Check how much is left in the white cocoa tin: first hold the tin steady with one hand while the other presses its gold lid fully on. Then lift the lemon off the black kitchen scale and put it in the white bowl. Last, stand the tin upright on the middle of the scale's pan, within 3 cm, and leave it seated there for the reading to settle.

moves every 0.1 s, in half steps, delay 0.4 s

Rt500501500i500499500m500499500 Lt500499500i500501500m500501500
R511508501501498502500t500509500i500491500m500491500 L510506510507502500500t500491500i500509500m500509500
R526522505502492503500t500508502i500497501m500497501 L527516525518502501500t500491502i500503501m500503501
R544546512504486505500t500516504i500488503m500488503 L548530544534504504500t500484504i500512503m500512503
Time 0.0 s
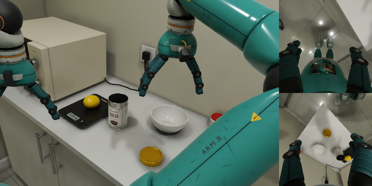C529 R528572382500600500401500487126t500425646i512574647m488574647e559533317 L438588369501600500599499512126t500575645i512426647m488426647e365544357

R555568516505480506500t500502499i500497499m500497499e555566503 L566542560546506505500t500498499i500504499m500504499
R548584524505478506500i500499499m500499499e547560502 L575548571554508504500i500502499m500502499
R529590528504480505500t500496497i500501498m500501498e532548506 L577550574556508505500t500504497i500499498m500499498
R504592532503480500500t500500499i500501499m500501499e522540519 L577550574557508502500t500500499
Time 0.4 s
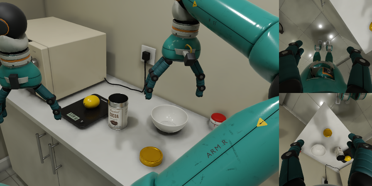C529 R533576383498600502402498482116t500435648i512567648m488567648e565540317 L443592374500599513599499511116t500565647i512432648m488432648e370544358

R487594535502482499500t500513503i500489502m500489502e522554539 L578552576557508502500t500487503i500511502m500511502
R474590535502484499500t500501500i500498500m500498500e533598566 L578552576557508499500t500499500i500501500m500501500
R463586534499486498500t500509501i500494501m500494501e526628583 L576552573556508500500t500490501i500507501m500507501
R448588537499484496500t500499499i500501499m500501499e507626595 L575554571556510500500t500505499i500496499m500496499
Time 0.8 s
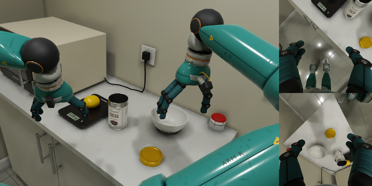C529 R539595389494600504406496466112t500435646i512564647m488564647e573551320 L459602391497587550600500505112t500565645i512436647m488436647e386545361

R453594534497486492500t500496499i500503499m500503499 L571556577556510497500t500505499i500497499m500497499
R460586530497488492500 L570560578555508496500
R464592525498488494500 L564566580553508497500
R476582518499492496500 L551560570542508498500
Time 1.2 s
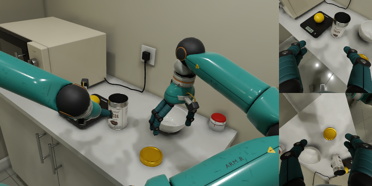C529 R531614396495600502410497456098t500443647i512559648m488559648e577574336 L475613408500560580600501500099t500557647i512441648m488441648e405552363

R489558509499496498500 L526544548
R496530501 L508524527
R499512498 L501510512502500499500
hold
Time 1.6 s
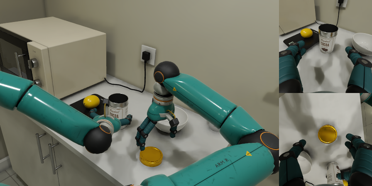C529 R524633401500600500414500448108t500437646i512562647m488562647e573589347 L488625424505529596600501494109t500564646i512438647m488438647e422569363

hold
hold
R497506500 L496506511t500496500i500501500m500501500
R496516501t500501500 L494512525t500491501i500505501m500505501
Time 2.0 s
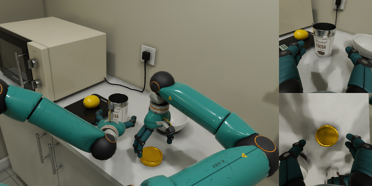C529 R523637401500600500415500448108t500437646i512562647m488562647e573590347 L490628428506526596600500494109t500564646i512438647m488438647e423573363

R496526501i500499500m500499500 L497516542t500497500i500501500m500501500
R496532501t500503500i500497500m500497500 L500518553t500490501i500508501m500508501
R497536500t500506501i500496501m500496501 L502518559t500501499i500502499m500502499
R499536498t500502500i500498500m500498500 L502516559t500500499i500503499m500503499
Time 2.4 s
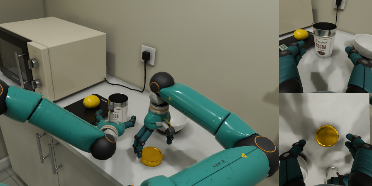C529 R523638401500600500415500448108t500437646i512562647m488562647e573591347 L489629430506526596600500494104t500560646i512439647m488439647e423575363

R500526500t500502500i500496500m500496500 L503512543t500501499i500503499m500503499
R500516500t500501499 L502508526t500498500i500504500m500504500
R500506500t500503500 L501502512t500497500
Rt500515501i500489501m500489501 Lt500494501i500506501m500506501
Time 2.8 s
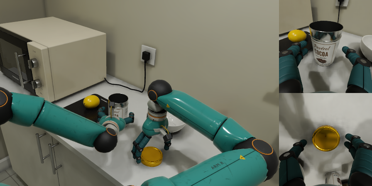C529 R522646401500600500415500448100t500441646i512559647m488559647e573594347 L489633443505526596600500494096t500557646i512444647m488444647e424582363

Rt500502500i500498500m500498500 Lt500499500i500501500m500501500
Rt500512500i500490500m500490500 Lt500496500i500505500m500505500
Rt500524497i500480499m500480499 Lt500500499i500502500m500502500
R500502500t500535494i500472497m500472497 Lt500497500i500504500m500504500
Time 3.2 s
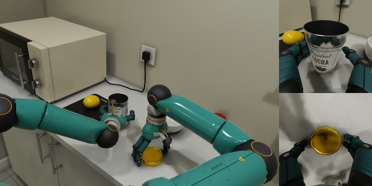C529 R522648401500600500415500448092t500445646i512555647m488555647e573595347 L489634446506526596600500494089t500554646i512448647m488448647e425584363

Ri500474497m500473497 Lt500497500i500505500m500505500
Rt500534492i500471496m500470496 Lt500496500
Rt500535492 Lt500497500i500505500m500505500
Lt500497500i500505500m500500499
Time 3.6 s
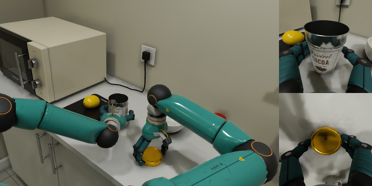C529 R522648401500600500415500448077t500454646i512548647m488548647e573595347 L489634446506526596600500494083t500551646i512452647m488452647e425584363

Rm500469495 Lt500497500i500500499m500499500
Lt500499500i500501500m500502500
Lt500485499i500512499m500513499
Lt500472495i500524497m500524497
Lt500464492i500529495m500529495
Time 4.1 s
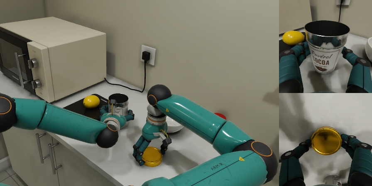C529 R522648401499600500415499448076t500454646i512547647m488548647e573595347 L489634446506526596600500494075t500547646i512455646m488455647e425584363

hold
Lt500463490i500531493m500530494
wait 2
R500474500502502499500
R500444500502506499500
R497408500500512500500
R498386501500518500500e493446510
R499374506500522500500e489430516
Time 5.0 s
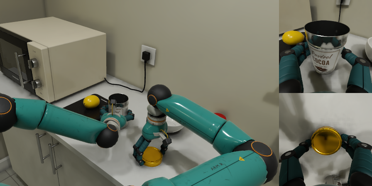C529 R522646401500600500414500448076t500454646i512547647m488548647e573594347 L489634446506526596600500494070t500544645i512458646m488457646e425584363

R497376512500524500500e480434523 Le500498500
R492384532498524501500e468450540 Le500498500
R489394554498524501500e453452551
R479430584500522500500e439456565
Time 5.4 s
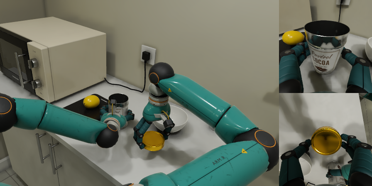C529 R522623402500600501409500459076t500454646i512547647m488548647e572583349 L489634446506526596600500494070t500544645i512458646m488457646e425584363

R469464607500522500500e425458570
R451488613500524500500e412458572
R435498605502524499500e404460566
R415502593503524498500e395472563
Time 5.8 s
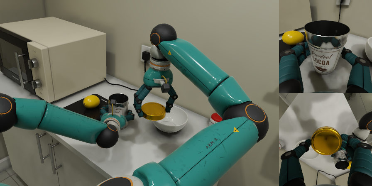C529 R519602413500600500403500476076t500454646i512547647m488548647e562573359 L489634446506526596600500494070t500544645i512458646m488457646e425584363

R402510580504522499500e393488557
R405536563503520500500
R419562549502518499500
R452568529502512499500
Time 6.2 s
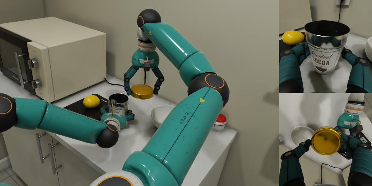C529 R506600435500600499400500494076t500454646i512547647m488548647e541565374 L489634446506526596600500494070t500544645i512458646m488457646e425584363

R481550512
R498528501
R500514500
hold
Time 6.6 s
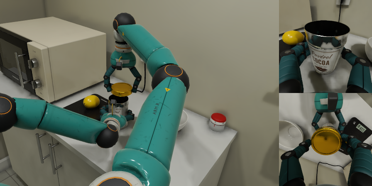C529 R490610445501600499400501506076t500454646i512547647m488548647e525568382 L489634446506526596600500494070t500544645i512458646m488457646e425584363

R500502500
hold
hold
R498504504
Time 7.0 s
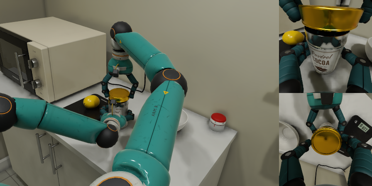C529 R489614446501600500400501506076t500454646i512547647m488548647e526570382 L489634446506526596600500494070t500544645i512458646m488457646e425584363

R495508506
hold
hold
hold
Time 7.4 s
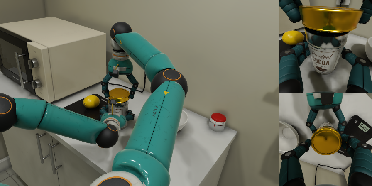C529 R489614446501600500400501506076t500454646i512547647m488548647e526571382 L489634446506526596600500494070t500544645i512458646m488457646e425584363

R498500501
R495502504
R497504502
R498506501
R501508502
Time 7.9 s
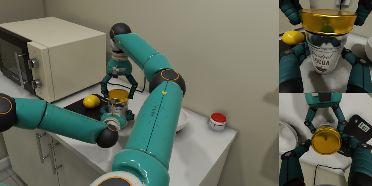C529 R489615446501600500400501506076t500454646i512547647m488548647e525571382 L489634446506526596600500494070t500544645i512458646m488457646e425584363

R500510500
hold
hold
R503508500
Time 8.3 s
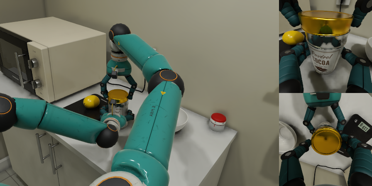C529 R488616447501600500400501506076t500454646i512547647m488548647e524571383 L489634446506526596600500494070t500544645i512458646m488457646e425584363

R504508499
R506508498
hold
R507508500
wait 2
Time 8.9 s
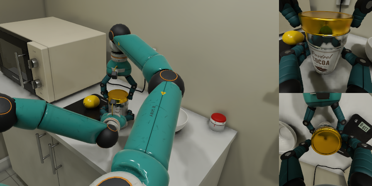C529 R488616447501600501400501506076t500454645i512547647m488548647e525571382 L489634446506526596600500494070t500544645i512458646m488457646e425584363

R504508499
hold
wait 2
R506506498
hold
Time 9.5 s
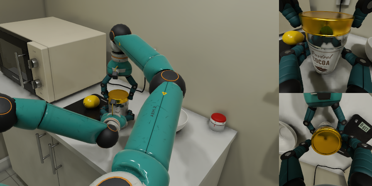C529 R489616446501600501400500506076t500454645i512547647m488548647e525571382 L489634446506526596600500494070t500545645i512458646m488458646e425584363

R506506498
hold
R506502501
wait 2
R504500499
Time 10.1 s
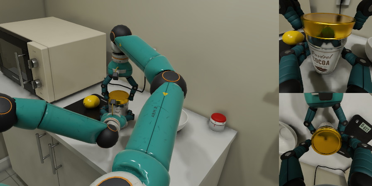C529 R489617446501600500400501506076t500454645i512547647m488548647e526572382 L489634446506526596600500494070t500545645i512458646m488458646e425584363

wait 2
R503506500
R503510500
R503512500
R503514500
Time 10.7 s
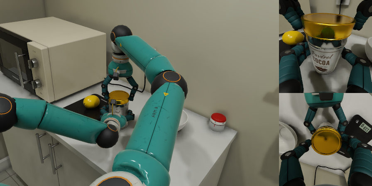C529 R489617446500600500400500506076t500454645i512547647m488548647e526572382 L489634446506526596600500494070t500545645i512458646m488458646e425584363

R503514500
R503514500
R503516500
R503518500
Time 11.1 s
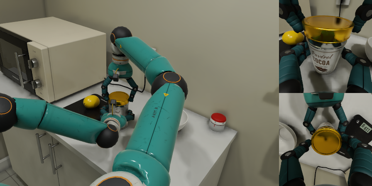C529 R489619446500600500400500506076t500454645i512547647m488548647e527573382 L489634446506526596600500494070t500545645i512458646m488458646e425584363

R503520500
R503516500
R506510501
R506504501
